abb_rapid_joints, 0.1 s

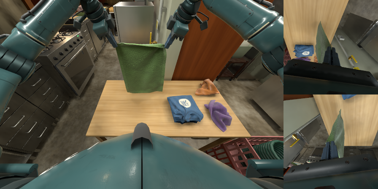R joints 97 30 -74 75 87 -87 -42, 601 -125 1219, 33 24 -91, -94 8 -32, 4. L joints 90 28 -60 75 78 -94 -43, 603 136 1222, 34 -24 -91, 94 10 33, 3. Torso joints 484. Base. Head 0 49. Camera 107 1 1410, 66 0 -75, 0 -100 0
T_ROB_R: MoveAbsJ [97.4,29.8,-73.6,75.4,86.8,-87.1,-41.5], vmax, fine, tool0;
T_ROB_R: g_MoveTo 3.6;
T_ROB_L: MoveAbsJ [90.2,28.0,-60.4,75.3,77.6,-94.4,-42.8], vmax, fine, tool0;
T_ROB_L: g_MoveTo 2.6;
Set_torso [484.4];
Set_base [0.0,0.0,0.0];
Set_head [0.1,48.8];

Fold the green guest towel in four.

T_ROB_R: MoveAbsJ [97.4,29.8,-73.6,75.3,86.8,-87.1,-41.4], vmax, fine, tool0;
T_ROB_R: g_MoveTo 2.2;
T_ROB_L: MoveAbsJ [90.2,27.9,-60.4,75.2,77.6,-94.4,-42.9], vmax, fine, tool0;
T_ROB_L: g_MoveTo 0.0;
Set_base [-7.6,29.7,0.0];
